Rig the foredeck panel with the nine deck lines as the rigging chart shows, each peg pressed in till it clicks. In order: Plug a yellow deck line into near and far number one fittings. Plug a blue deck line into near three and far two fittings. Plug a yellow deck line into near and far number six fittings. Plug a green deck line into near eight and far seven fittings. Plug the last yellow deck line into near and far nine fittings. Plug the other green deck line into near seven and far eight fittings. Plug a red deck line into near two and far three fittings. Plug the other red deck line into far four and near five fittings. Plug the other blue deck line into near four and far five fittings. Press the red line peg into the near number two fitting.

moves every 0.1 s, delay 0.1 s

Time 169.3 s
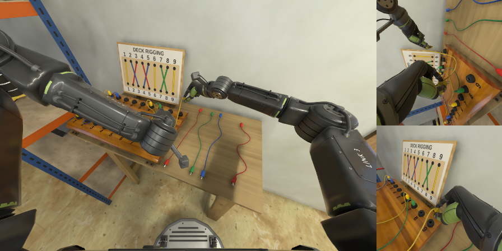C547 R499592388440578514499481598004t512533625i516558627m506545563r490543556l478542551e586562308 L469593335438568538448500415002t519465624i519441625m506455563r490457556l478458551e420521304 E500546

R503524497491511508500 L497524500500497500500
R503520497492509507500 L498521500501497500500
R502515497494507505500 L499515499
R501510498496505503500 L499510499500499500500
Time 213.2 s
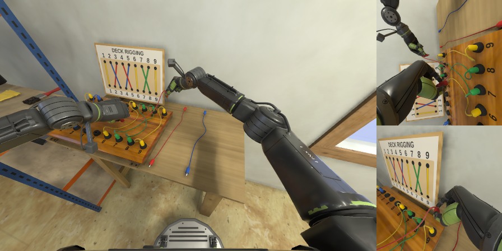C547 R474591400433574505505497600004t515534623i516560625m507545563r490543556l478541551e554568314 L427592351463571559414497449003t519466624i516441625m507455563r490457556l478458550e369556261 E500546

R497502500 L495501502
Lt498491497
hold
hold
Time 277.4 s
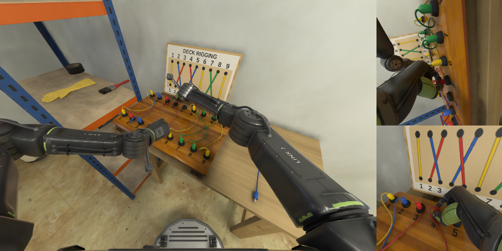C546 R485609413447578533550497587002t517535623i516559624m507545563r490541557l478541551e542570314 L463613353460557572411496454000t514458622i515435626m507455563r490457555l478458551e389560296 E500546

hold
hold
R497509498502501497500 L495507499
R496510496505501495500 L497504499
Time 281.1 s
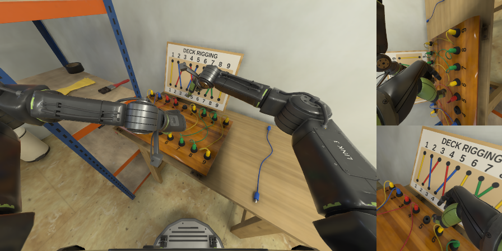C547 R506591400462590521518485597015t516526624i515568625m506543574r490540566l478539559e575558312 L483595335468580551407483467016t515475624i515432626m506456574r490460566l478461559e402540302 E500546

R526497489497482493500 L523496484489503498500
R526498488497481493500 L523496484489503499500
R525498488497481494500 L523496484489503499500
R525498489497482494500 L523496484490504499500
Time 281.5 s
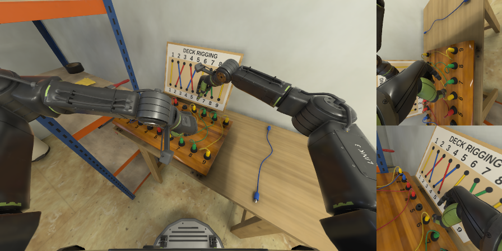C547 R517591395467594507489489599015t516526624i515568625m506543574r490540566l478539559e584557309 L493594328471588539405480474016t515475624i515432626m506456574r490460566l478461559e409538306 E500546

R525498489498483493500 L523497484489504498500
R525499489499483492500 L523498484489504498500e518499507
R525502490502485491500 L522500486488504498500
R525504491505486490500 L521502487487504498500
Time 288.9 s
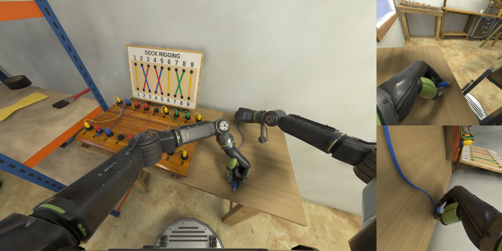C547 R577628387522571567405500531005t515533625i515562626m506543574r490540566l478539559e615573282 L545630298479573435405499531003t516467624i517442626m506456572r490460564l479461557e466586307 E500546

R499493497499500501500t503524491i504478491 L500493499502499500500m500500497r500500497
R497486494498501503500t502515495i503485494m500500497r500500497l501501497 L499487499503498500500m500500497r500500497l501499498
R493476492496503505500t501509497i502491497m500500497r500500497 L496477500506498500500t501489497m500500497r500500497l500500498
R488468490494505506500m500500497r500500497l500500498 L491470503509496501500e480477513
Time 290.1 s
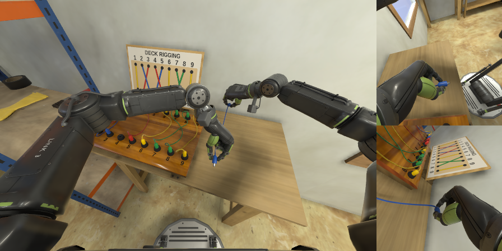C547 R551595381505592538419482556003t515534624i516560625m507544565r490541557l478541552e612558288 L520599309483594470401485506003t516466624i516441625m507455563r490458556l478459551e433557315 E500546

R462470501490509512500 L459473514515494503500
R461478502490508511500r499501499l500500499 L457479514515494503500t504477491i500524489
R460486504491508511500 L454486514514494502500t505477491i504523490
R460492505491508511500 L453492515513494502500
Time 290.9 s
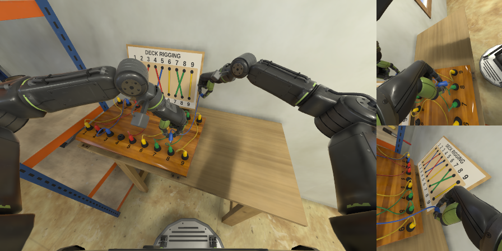C547 R517584385479597512443478579003t515534624i516560625m507545563r489543556l478542551e593554304 L482588324479597509404481480003t516466624i516442625m507455562r490457556l478458551e398543301 E500546

R459502507492507510500e468502514 L451501515512494502500t502480492i503520492
R460503506492507510500 L451501515513494502500t502483494i501518493
R461503506492507510500 L452501515513494503500t501490497i500511496e471506466
R460503506492507510500 L453501515513495503500
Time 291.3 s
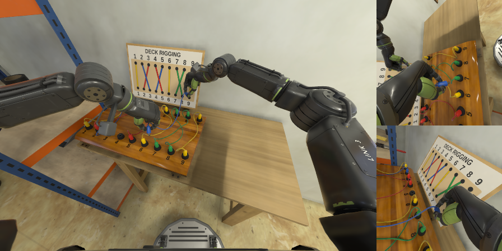C547 R499584388465594503455481587003t515534624i516560625m507545563r489543556l478542551e580553310 L460587332475594525407484468003t517466624i516441625m507455562r490457556l478458551e383546287 E500546

R460503507492507509500 L453501516513495502500
R461506506492507509500 L452502515513494502500i502511497
R463505506492507510500t502510497i501490497 L454503514513494502500
R465508505492507511500t502509497i501491497r500501500 L458507513513494503500
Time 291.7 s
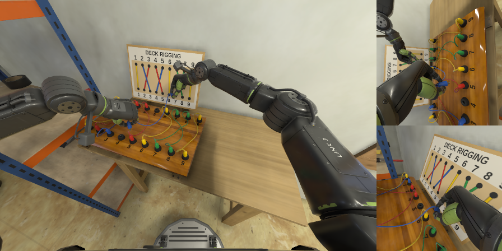C547 R481587391452588495466486593003t515534624i516560625m507545563r489543556l478542551e565557314 L439590340470587540410488457004t517466624i516441626m507455562r490457556l478458551e373551270 E500546

R470514505491508511500 L465514511514494503500
R476521504491508511500t502512496i502489496 L473520509515494503500
R484525503491508510500t501509497i501491497 L481524505514494502500t501488496i502512495
R490524501492507509500 L488525503512494502500
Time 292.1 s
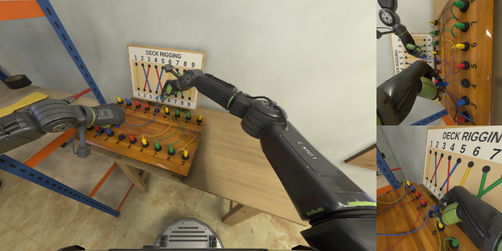C547 R468595394438578490478495597003t516534624i516560625m507545563r490543556l478542551e552563315 L424597346462576554415495448004t517466624i516441626m507455562r490457556l478458551e368556258 E500546

R494518500495505507500 L494519501509496502500t501489497i501511496
R497512500497503505500 L497512500506498501500
R499507499 L499507499
R500504498500501500500 L500504499
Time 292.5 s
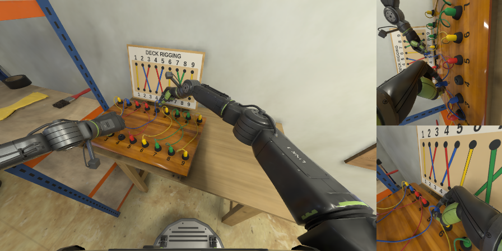C547 R465602395430570489485500599003t516534624i516560625m507545563r490543556l478542551e547569314 L421604347459569560418500443004t517466624i516441625m507455562r490457556l478458551e367559254 E500546

L501501499
hold
hold
hold
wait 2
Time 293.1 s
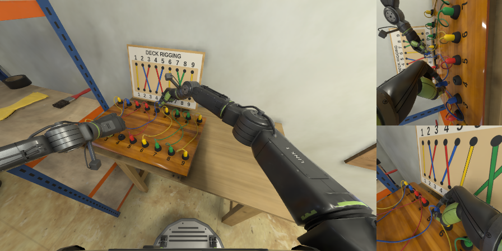C547 R465603395430571490486500599003t516534624i516560625m507545563r490543556l478542551e547570314 L421605347458568560418500443004t517466624i516441625m507455562r490457556l478458551e367559254 E500546

R503499498 L502498499
hold
R503499498
L502499499
hold
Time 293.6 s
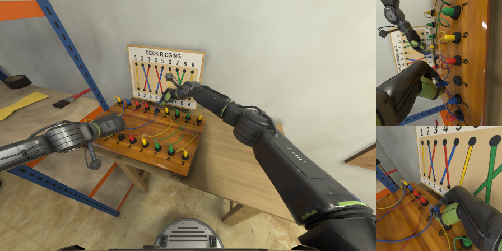C547 R465603395430571490486500599003t516534624i516560625m507545563r490543556l478542551e548570314 L421605347458568560418500443004t517466624i516441625m507455562r490457556l478458551e367559254 E500546

R500498499
R494500501t500509497 L501501497500500501500
R488502503 L502503496500500502500
R485505503501500499500 L502505495
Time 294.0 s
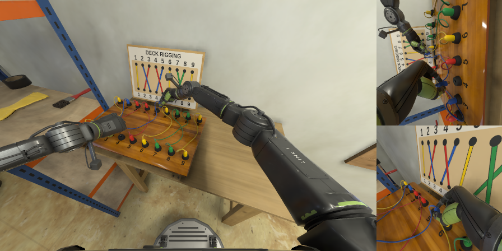C547 R464603396430571490486500599003t516534624i516560625m507545563r490543556l478542551e545570313 L421605347458568560418499443004t517466624i516441625m507455562r490457556l478458551e367559254 E500546

R486506503 L502506496500500501500
R491506501501500499500 L501506497
R498506498 L502505498
R502505498 L502504499
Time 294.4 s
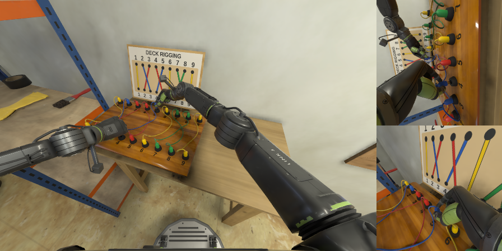C547 R458606398431572490485500599003t515534623i516560625m507545563r490543556l478542551e532569311 L422608345457568560418498443004t517466624i516441625m507455562r490457556l478458551e367560254 E500546

R503504498 L502503499
R502502497t501510498i502490497 L500502499
R501502498t500512497i502487496 Lt501487496i502514495
Rt501515495i503485494 Lt502485495i503516494
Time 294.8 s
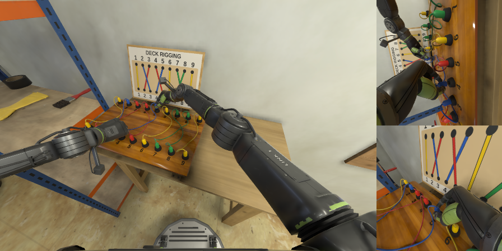C546 R458608398431572491485499599003t516534624i516560625m507545563r490543556l478542551e531570311 L422610345457567560418498443003t516466624i516441625m507455562r490457556l478458551e367560255 E500546

Rt501517494i503483494 L500501499t502482494i503519493
Rt501520492i503481492 Lt503480493i504521492
Rt501522491i503478491 Lt503478491i504523490
Rt501527488i504473487 L500501499t504472488i505529486
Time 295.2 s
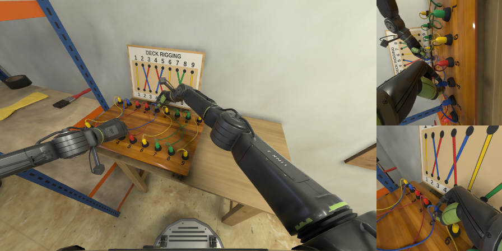C546 R458608398431572490485499599002t516535624i517560625m507545563r490543556l478542551e529570310 L422610346457567560418498443003t515466624i516441625m507455562r490457556l478458551e367560255 E500546

R500501497 L499502498t503471487i503531485
R500502497499501499500 L498503497
R501504497t502527488 L498504498
R501504497500503499500 L498505499499499501500
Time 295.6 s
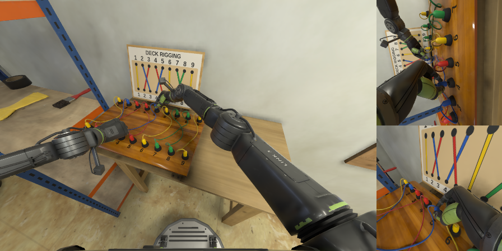C546 R458608398431572490486500599001t516536623i517560625m507545563r490543556l478542551e529570310 L422610345457567560418499443002t514464624i516441626m507455562r490457556l478458551e367560255 E500546

R502506498500505500500 L497505499
R502506498500506500500 L497505499
R501505497500506500500
R500505497 L497505499
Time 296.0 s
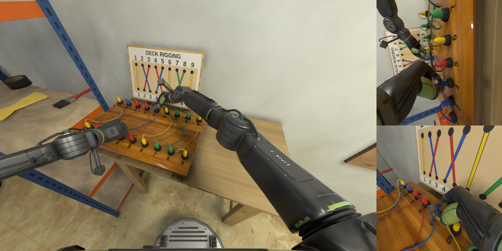C546 R458609398431572495492499600001t516536623i517560625m507545563r490543556l478542551e534571312 L422611345457567560418498443002t513464624i516440626m507455562r490457556l478458551e367560255 E500546

R500505498499502499500
R501505498499501499500
R501505498
Rt502528488i504471486 Lt506470486i507533483
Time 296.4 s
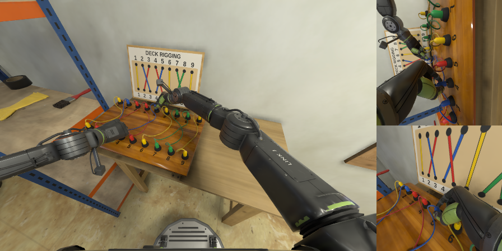C546 R458609398431572498496499600001t516536623i517560625m507545563r490543556l478542551e536571312 L421611346457567560418498443001t513464623i516440626m507455562r490457556l478458551e367561255 E500546

R501506498500500501500t503533483i506466481 L496505498t507465482i508538479
R502506497502500502500e509504503 L495506497i508538478
R502507497502500502500t503534483e510503502 L494507497498499500500t507465482
R502507497501501501500t503533483 L494508498t507465482
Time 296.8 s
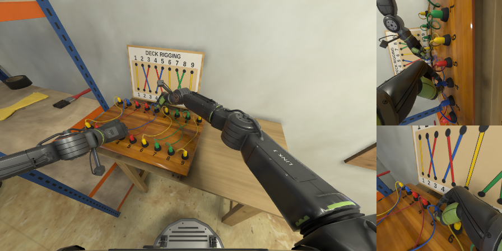C546 R458609398429571499496497600001t516536623i516560625m507545563r490543556l478542551e538572313 L421611345457567561418498443001t513463623i515440626m507455562r490457556l478458551e367561255 E500546

R501509497 L493509498498499501500i508539478
R500512498499501500500 L493510498
R500513498499502499500 L493511498
R500514497499503498500 L492511498
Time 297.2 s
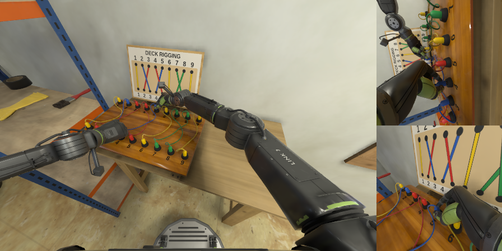C546 R458609398428569502498495600001t517536623i516560625m507545563r490543556l478542551e539572313 L421611345457567561417499444000t513462623i515439626m507455562r490457556l478458551e366560255 E500546

hold
hold
hold
Rt503533482
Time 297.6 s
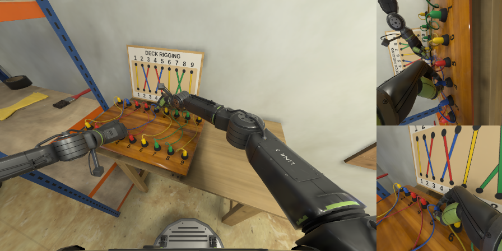C546 R458611398428569504500495600001t517536623i516560625m507545563r490543556l478542551e540572314 L420611345458567561417499444000t512461623i515438626m507455562r490457556l478458551e366561254 E500546

hold
R500507498 L492510498496498501500
R500504498 L491510498
R500501498 L491510498496497501500
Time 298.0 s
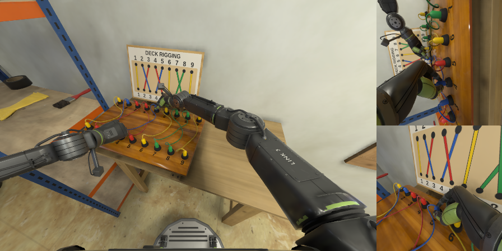C546 R458610398428569504500495600001t517536623i516560625m507545563r490543556l478542551e540572313 L420611345458567560417498444000t512461623i515437626m507455562r490457556l478458551e366560254 E500546

R501498498
R501498498 L492509497
R501498498 L493508497
hold
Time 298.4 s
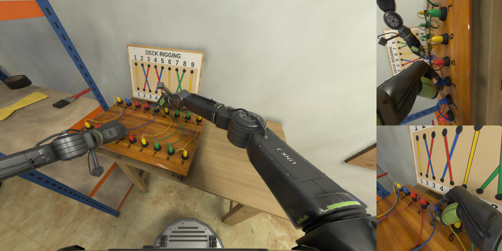C546 R458610397429570503500496600001t516536623i516560625m507545563r490543556l478542551e541571313 L420612345457568559418498443000t514460623i515436626m507455562r490457556l478458551e366560253 E500546

L493509497
hold
hold
R501498498t503523491i504476490 L497504498t503479490i505530488
R501497498t501506498i501494498 L500499499t501495498i501508498
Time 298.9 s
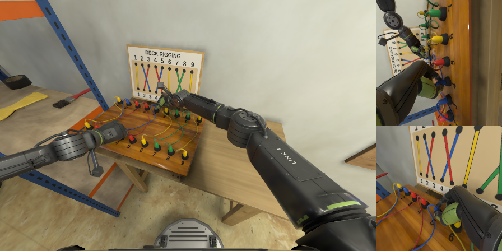C546 R458610397429570503500496600001t516536623i516560625m507545563r490543556l478542551e541571313 L420612344457568559418498443000t514460623i515436626m507455562r490457556l478458551e366560253 E500546

Rt500499500i500501500 L501499499t499501500i499498500
R501496498t500497500i499504500 L501498498t499503500i499496500
R504491497t500493500i499506500m500500501r500499501l500500501 L502493497t499507500i499494500m500500501r500501501l500500501
R508485496t500491500i499507500m500500502r500498503l501499504 L504486495500500501500t500512501i500494499m500501505r500502504l501502503
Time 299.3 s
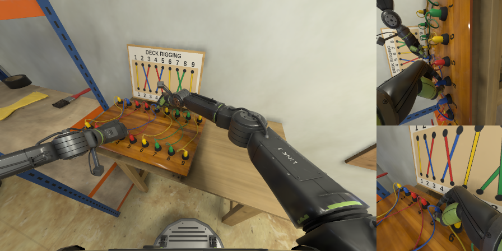C547 R459609397429570503500496600006t515533623i516563625m507545563r490543556l478542551e542570313 L421611344456569557419496442004t514463623i515433627m507455562r490457556l478458551e367560254 E500546

R514477495t500493501i500504500m500499507r501497504l500499503 L504477493i500498499m500503506r500501503l501503504
R520469493500501500500t500497501i500501500m500500506r500499506l501498505 L501471493t501506501i501501499m500502508r500501506l500501503
R524464489500503500500m500500504r500499504l500500503e534474504 L491469497m500500506l500500502
R527463485500505500500m500500502l500501503 L481472502i500502500m500500503r500500504l500500502
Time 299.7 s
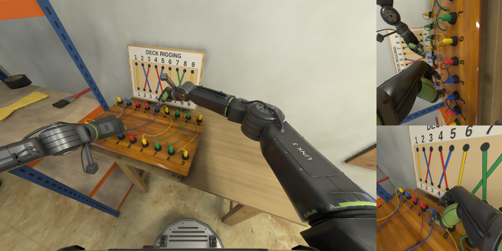C547 R465599395429570504502496600016t515525624i515569625m507544569r490541562l478540556e551565315 L421602342455569557419496442015t515474624i515430625m507458570r490459561l478460555e367559252 E500546

R529465482500505500500m500500502r500500502l500500502 L470480508m500500502r500500502
R530467481500505500500r500500502 L464488511m499500502r500500502l500500502
R531470481500505500500m499500502r500500502 L461498513l501500502
R531473481500505500500m499500502r500500502l501500501e534483491 L462507513m500499501
